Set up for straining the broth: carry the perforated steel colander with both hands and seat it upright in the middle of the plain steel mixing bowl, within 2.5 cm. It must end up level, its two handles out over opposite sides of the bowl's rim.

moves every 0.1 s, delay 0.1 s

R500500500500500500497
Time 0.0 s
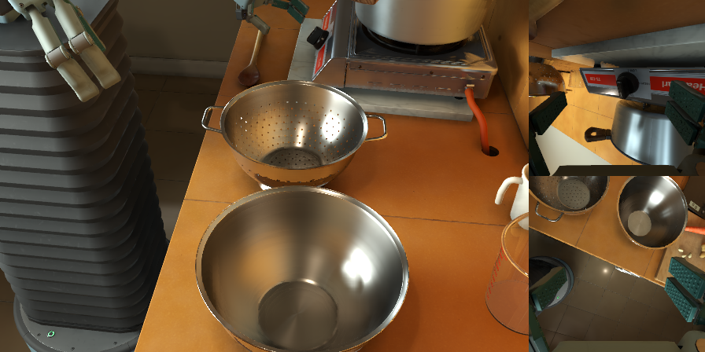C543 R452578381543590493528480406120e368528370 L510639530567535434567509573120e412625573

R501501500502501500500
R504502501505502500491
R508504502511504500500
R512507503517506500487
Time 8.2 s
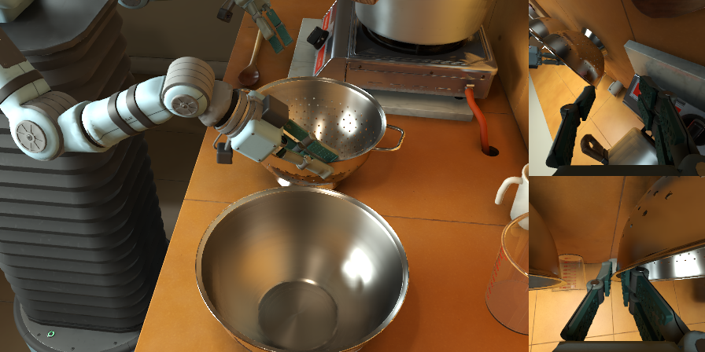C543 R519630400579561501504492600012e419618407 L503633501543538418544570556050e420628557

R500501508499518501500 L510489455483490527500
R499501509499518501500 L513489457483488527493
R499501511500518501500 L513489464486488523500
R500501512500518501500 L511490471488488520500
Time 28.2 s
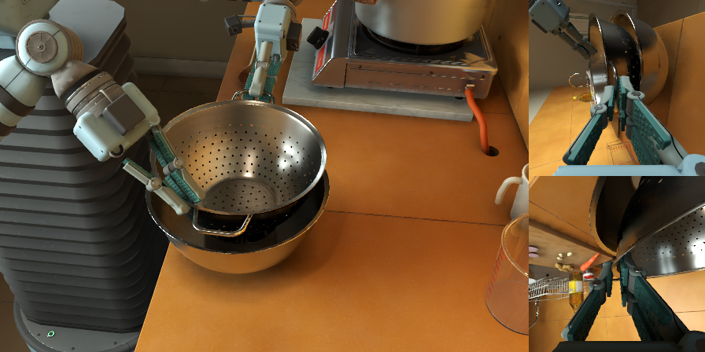C543 R472616367564566461562486577008e388609369 L495617427479534408504594533005e453597506

R498518500e502522500 L500517500e500520500
R499516500e504522500 L500515500e500522500
R499508500e504514500 L500507500e500515500
L500502501
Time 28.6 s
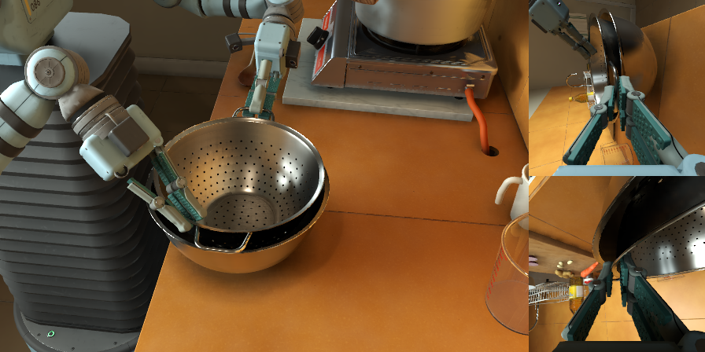C543 R472623366564566460562486577008e389617368 L495624427479533408505594533005e453606506

R499500501
hold
hold
R498502500 L499501501
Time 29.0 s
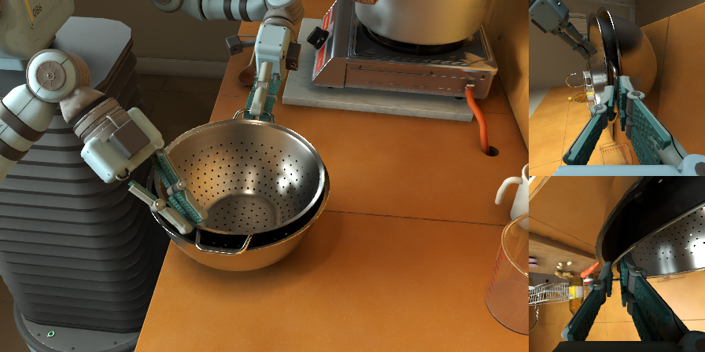C543 R472624367564566460562486577008e390619369 L495625427479534408504594533005e453607506

R499504500 L500502501
L500503501
R499504501
hold
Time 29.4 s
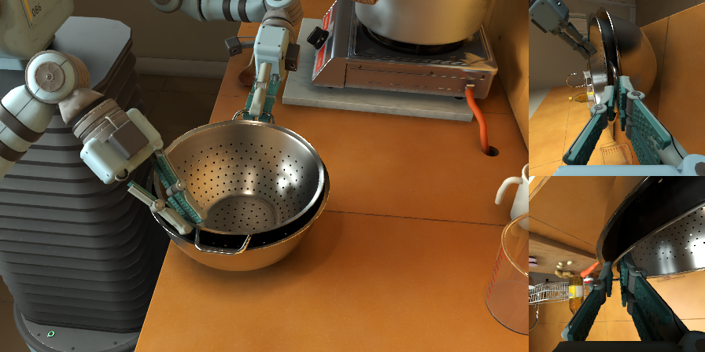C543 R472624366565565460562486577008e389619369 L495625427479533408505594533005e453607506

hold
L501499501
hold
hold
L501499500499500499500
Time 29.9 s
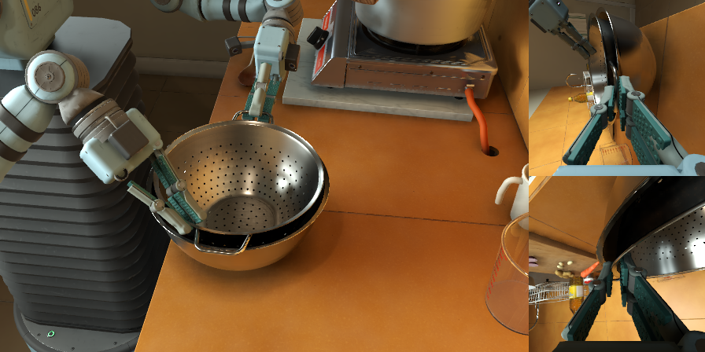C543 R472624367565565460562486577008e389619369 L495625427479534408505594533005e453607506

L500499501500500500500
hold
hold
hold
L501501500500500500526
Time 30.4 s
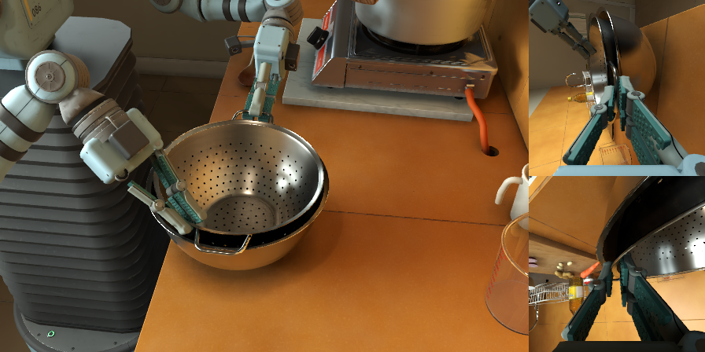C543 R472624367564566460562486577008e389619369 L494625427479534408504594534005e452608506

hold
hold
hold
L501500501
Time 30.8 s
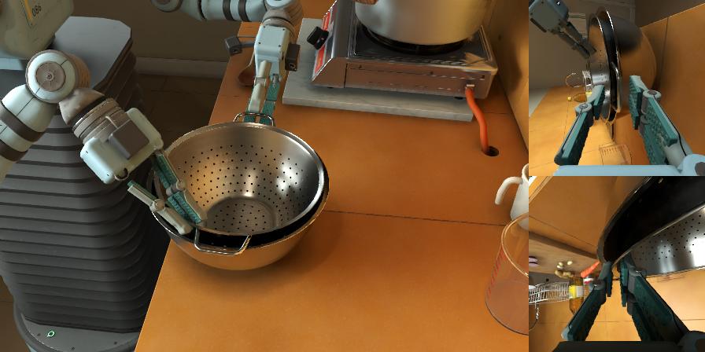C543 R472624367564565460562486577008e389619369 L495625427479534408504594534032e453607506

L501500503
L501499506
L502497512
L503494519499500500500
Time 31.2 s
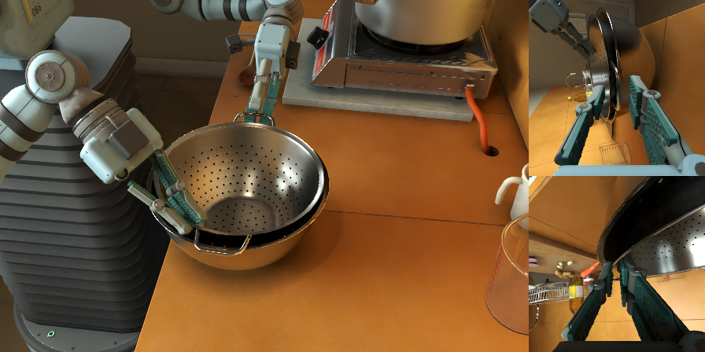C543 R472624367564565460562486577008e389619369 L495625429479534408504594534032e453608507

L502491528
L501489536
L499487543500501500500
L497485547
